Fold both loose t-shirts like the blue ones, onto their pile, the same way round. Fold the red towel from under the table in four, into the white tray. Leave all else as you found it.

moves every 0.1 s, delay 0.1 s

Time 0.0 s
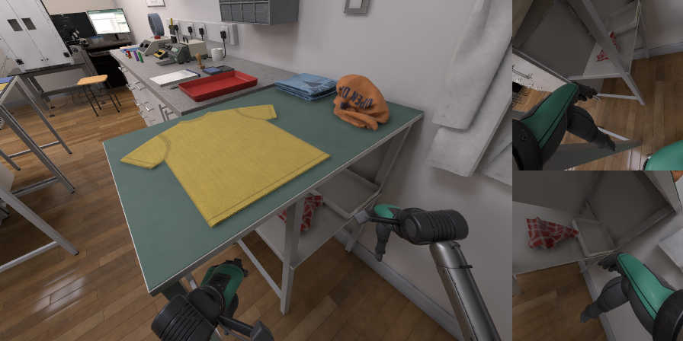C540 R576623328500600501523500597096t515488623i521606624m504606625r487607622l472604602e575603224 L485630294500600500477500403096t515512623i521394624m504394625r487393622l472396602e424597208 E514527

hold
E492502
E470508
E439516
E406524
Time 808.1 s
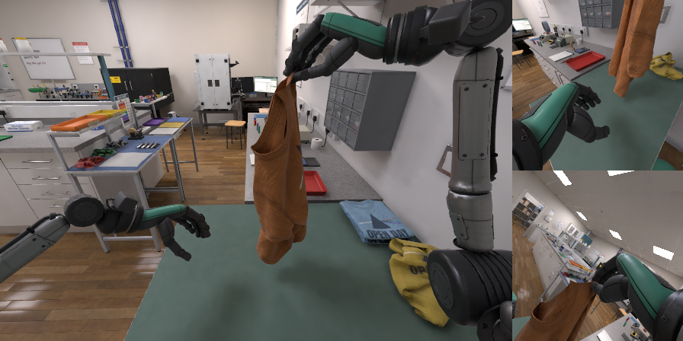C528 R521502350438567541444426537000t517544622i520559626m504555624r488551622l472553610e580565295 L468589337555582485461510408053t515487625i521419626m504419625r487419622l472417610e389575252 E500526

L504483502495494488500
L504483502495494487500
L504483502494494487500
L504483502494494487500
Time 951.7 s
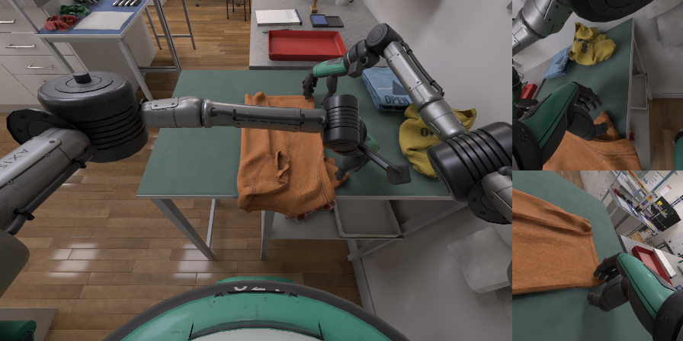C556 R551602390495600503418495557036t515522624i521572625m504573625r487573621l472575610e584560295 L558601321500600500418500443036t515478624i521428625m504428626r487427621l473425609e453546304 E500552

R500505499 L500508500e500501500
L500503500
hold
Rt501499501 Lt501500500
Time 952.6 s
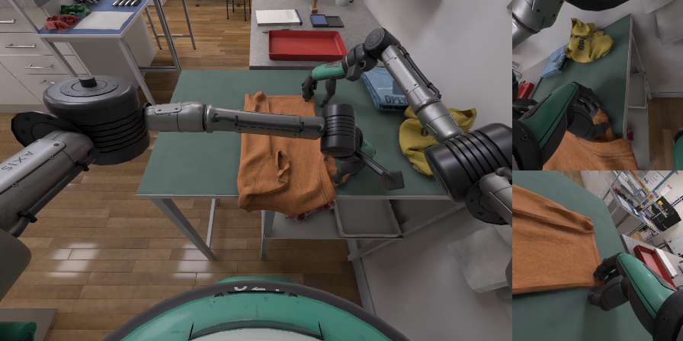C556 R551604391496600503418495557030t515525624i521570625m504571625r487568621l472570610e583560295 L558604321500600500418500443033t514478624i521430625m504430626r487431621l473429609e453547304 E500552

Ri500498500
Rt499491502i500504501m500502501r500504500l500505500 Lt501498500m500499500
Rt499494502i500503501m500501501r500500501l501500500 Lr500503500l500503500
Rt500500501i500499500m500500501r500498500l500498500 Lt501492499i500503500m500502500r500505500l500505500
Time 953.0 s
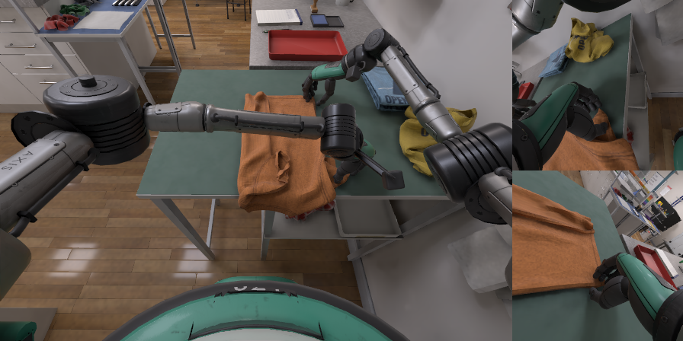C556 R550604391495600503418494557022t515531623i521567624m504569624r487567621l472569610e583560295 L558604320500600500418500443033t514478624i521430625m504430625r487430621l472428609e454547304 E500552

R501502500t500504500m500499500 L499503500t501497500i500501500m500501500r500503500l500503500
Rt500496501i500500501m500499500r500502500l500502500 Lt501492498i500503499m500502499r500503500l500503500
Rt500498501i500502501m499500500r500501500l500500499 Lt501500500i500502500m500502500r500499500l500499500
Rt500503500i500499500m500499500r500498500l500498500 Lt501495499i500502500m500501500r500502500l500502500
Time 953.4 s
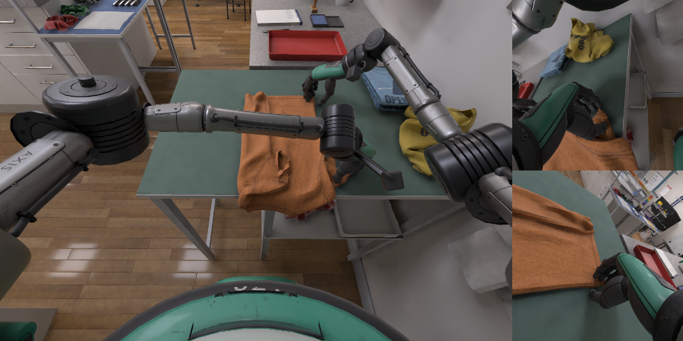C556 R551604391496600503418494557023t515530624i521567625m504569625r487566622l472568610e584560295 L558604320500600500418500443030t514476624i521432625m504431625r487434621l472432609e453547304 E500552

Rt501508498i500496499m500497499 Lt502488498i500505499m500502500l500502500
Rr500497500l500497500 Lt502480495i500509498m500504499r500503500
Rt501510497i500495499m500496499r500498500 Lt502481495l500502500
Rt501509498i500495499 Lt502487496i500506499m500505499r500503500l500503500
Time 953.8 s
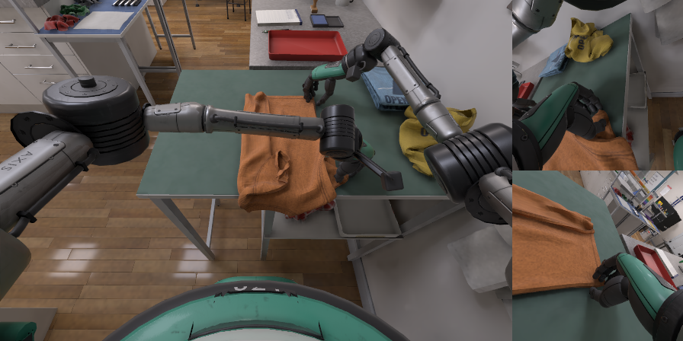C556 R550604391495600503418494557016t516535623i521566625m504567624r487564622l472566609e583560295 L558605320500600500418500443016t515467622i521438624m504434625r487436621l472434609e453547304 E500552

Rm500497500 Lt501495499r500503500l500503500
Rt500503499i499496499r500499500l500499500 Lt500499501r500503500l500503500
Rt500505499i499494499m500497500r500498500l500498500 Lt500498500i499503499m500502500r500503500l500503500
R501502500t500503499l500497500 Lm500502500r500503500l500503500
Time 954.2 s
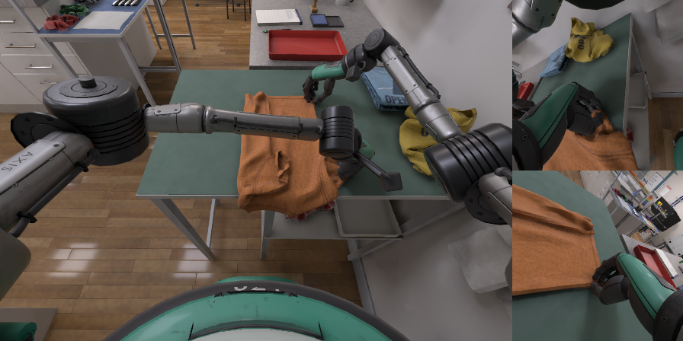C556 R550604390495600503418494557005t517543621i521562624m504564624r487563622l472565609e583560295 L558605320500600500418500443003t516457620i521442624m504438624r487439622l472437609e453547304 E500552

Rt500506498i500495499m500496499r500498500 Lt501495499i500505499m500503500
Rt500505498i500495498m500496499r500497500l500498500 Li500506499
Rl500498500 Lt501494498m500503500r500501500l500501500
R501501500t500504499i500496499m500497500 Lt501492497i499508498m500503499r500502500l500502500
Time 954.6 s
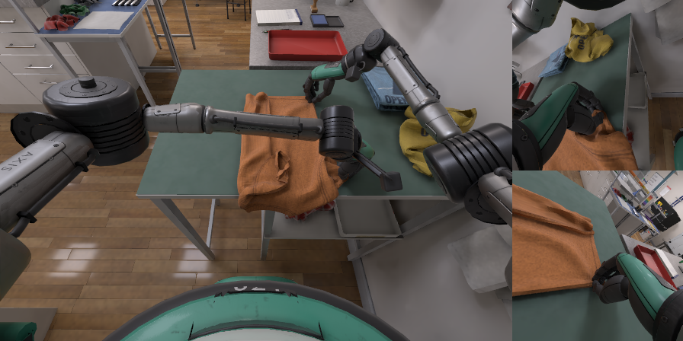C556 R550604391495600503418494557000t517548619i520558623m504561624r487560622l472562609e583560295 L558605320500600500418500443001t516457621i521442624m504441624r487442621l472440609e453547304 E500552

Li499509497m500503499r500503500l500503500
Ri500495499r500499500 Lt501491496
Rt501505498m500498499r500498500l500498500 L499502500t501490496i500509497m500502500
Ri500494498m500498499
R500502500m500498500 Lr500501500
Rt501505498 Lt501490496i500510497m500502499l500501500
hold
Rt501506498m500499500r500499500 Lt501489496r500501500
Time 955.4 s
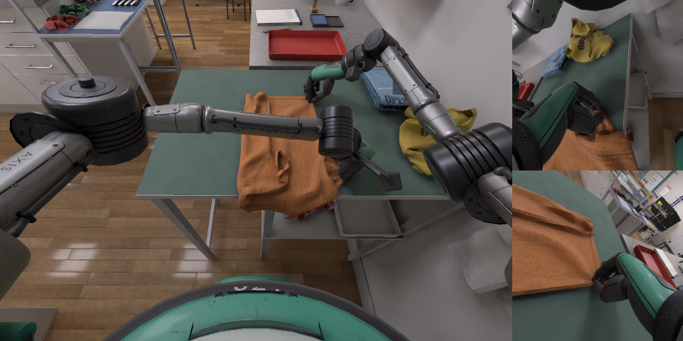C556 R550604391495600503418494557000t516549620i521557624m504557623r487556622l472558609e583560295 L558605320501600500418501443000t516457621i521442625m504444624r487446622l472444609e453547304 E500552

Ri499494499l500499500
Li499510497m500502500l501501500
Rt502507497i500493498m500498499r500499500
Rl501499500 Li499511496r500501500
Rm500498500r500499500 Lt501488495m501503499l500501500
Li499511496
hold
Ri499493498l500499500 L500502499m500502499
R500501500t501508497 L503501499500502500500
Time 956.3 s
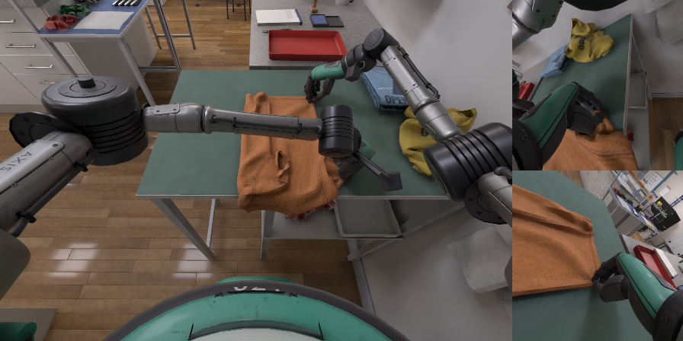C556 R550604391495600503418494557000t516549620i521557624m504555624r487555622l473557609e583560295 L558605320501600500418501443000t516457622i521442625m505445624r487448622l473446609e453547304 E500552

Rr500499500 L506500500500505500500
R501500500i500492497m500498499 L508499500500507500500
L509498500500507500500
R500499500l500499500 L509497500500506500500
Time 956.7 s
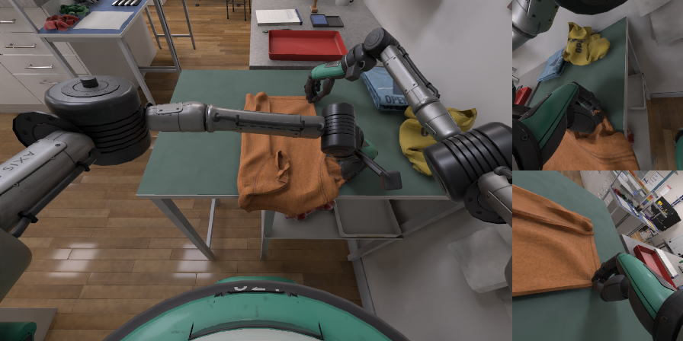C556 R550604391495600503418494557000t515549620i521557625m504555624r487554622l473556609e583560295 L560605320500600500415500448000t516457622i521442625m504445624r487448622l473446609e454547304 E500552

Rt502508497 L508496501500506500500
R500498500 L507496500500506500500
L507497500500506500500
Ri499491497r500499500 L505498500
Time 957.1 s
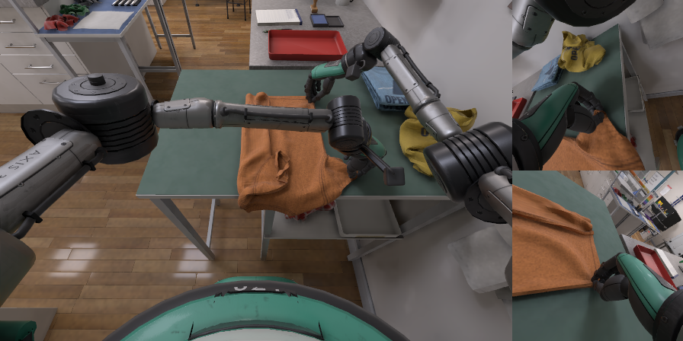C556 R550604391496600503418495557000t515550621i522557625m504555623r487554622l473555609e583560295 L563603320500600500410500456000t516457622i521442625m504445624r487448622l473446609e457546304 E500552

R500499499t502508496
hold
hold
hold
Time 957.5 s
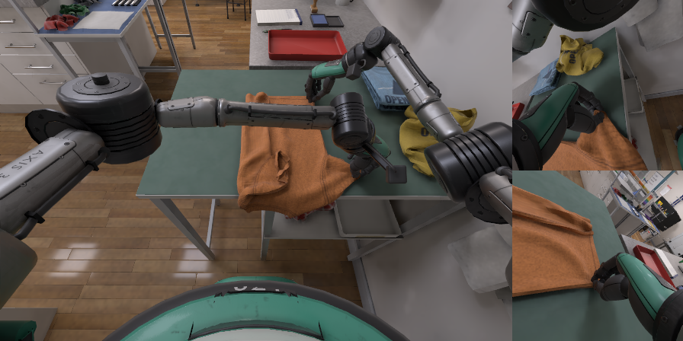C556 R550603390496600503418495557000t515550620i522557625m504555623r488553622l473555609e583560295 L564603320500600500409500459000t516457622i521442625m504445624r487448622l473446609e458546304 E500552

hold
R499497500 L498494500500503500500
R499495500 L497487500500505500500
R498494500501499501500 L495484500500505500500
R497494500 L493485500500505500500
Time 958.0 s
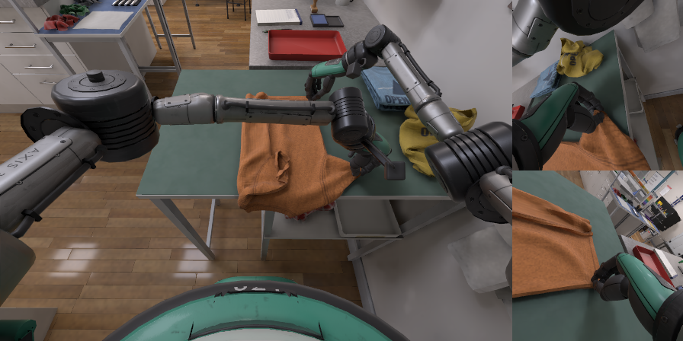C556 R550602391495600503418494557000t515550620i522557625m504555623r488553622l473555609e583560295 L564599320500600500407500463000t516457622i521442625m504445624r487448622l473446609e456544304 E500552

R495494500t500491504i499499500m500501502r500498500l500498500 L490486500500505500500e489490502
R494494500t500494504i499496500m500498502r500495500l500495500 L488487499500505500500
R493494500501500501500t500495503r500499500l500498500 L485487500500505500500
R492495499t500499501i500495500m500496500 L483488499500505500500
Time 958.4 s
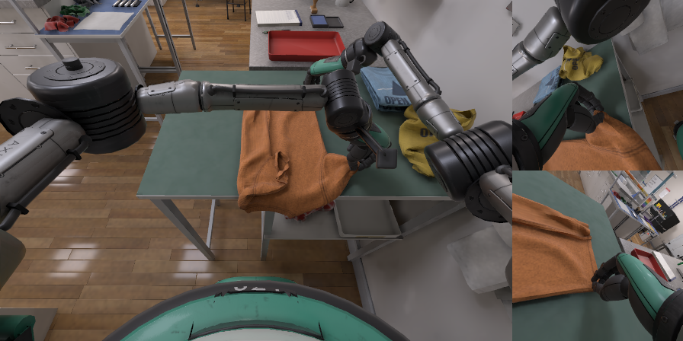C556 R548600391495600504418493556000t515544623i521556625m504555625r487551622l472553609e583559295 L560594321500600500405501470000t516457622i521442625m504445624r487448622l473446609e452542305 E500552

R491495500501499501500t501502499i500498499m500499499 L482488500500505500500
R492496500t501511496i500494497m500497498l500501500 L484490500499505500500
Ri499495498 L491495500
Rt501503499i500498499m500499500
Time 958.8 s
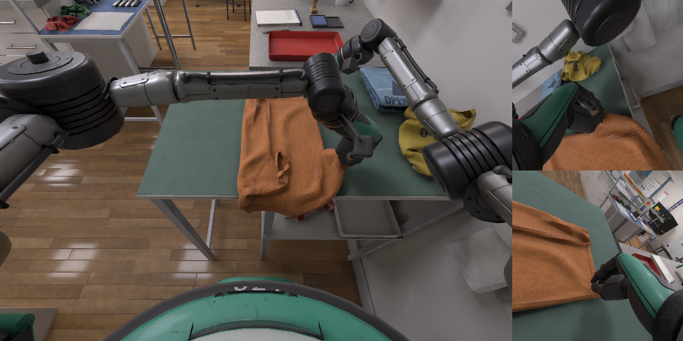C556 R545598391493600505417491556000t515544624i521554625m504552625r487551622l473552609e583560296 L553589320501600500403501477000t516457622i521442625m504445624r487448622l473446609e445540305 E500552

hold
Ri500497499
hold
R503499499499501499500t500501500i500499500m500501500r500501500l499502500
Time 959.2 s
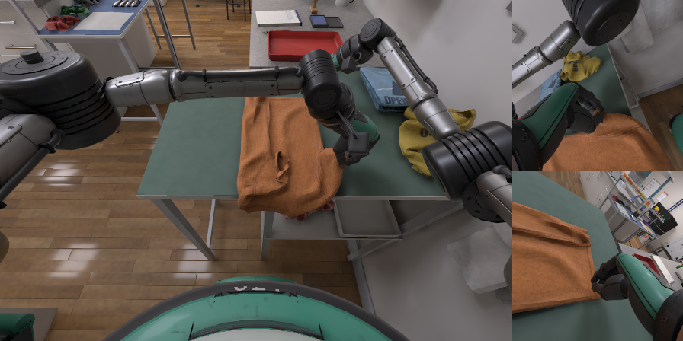C556 R544598391493600505417491556000t515544624i521554625m504552625r487551622l473553609e582560296 L552589320501600500403501477000t516457622i521442625m504445624r487448622l473446609e444540305 E500552

R511499497498502498500t500491501i500507500m500507500r500509501l499508501
R515499497498502498500t501481501i500513500m499521502r500520501l499516501
Rt500476501i499516500m500522501r500522500l500521500
R502499500t500482500i500515500m501515500
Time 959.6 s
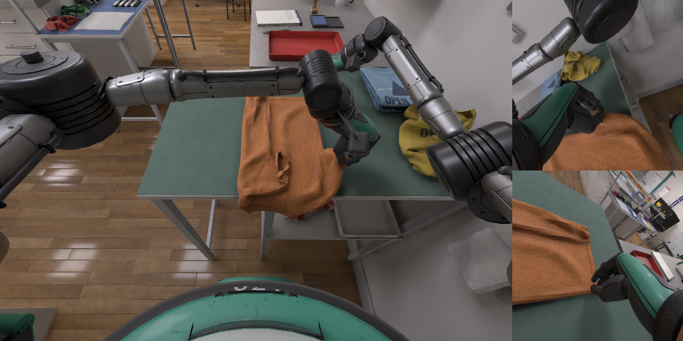C556 R548598390495600503418494557009t515536625i521560625m503560626r487560622l471561610e584559295 L552589320501600500403501477000t516457622i521442625m504445624r487448622l473446609e445540305 E500552

Ri500509500l501509499
L499499500
hold
R500500499500499500500
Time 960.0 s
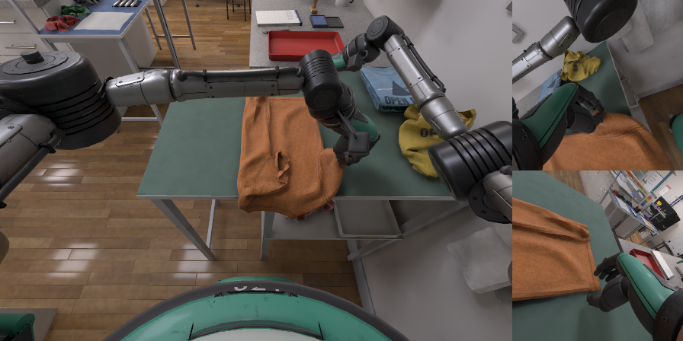C556 R549598390495600503418495558041t515519625i521575625m504575626r487575622l472577609e584559295 L552589320501600500403501477000t516457622i521442625m504445624r487448622l473446609e445540305 E500552

R501505499500497500500t500499500i500501500m500501500r500501500l500501500
R502510500500495500500
R501511500500496500500
R500510500
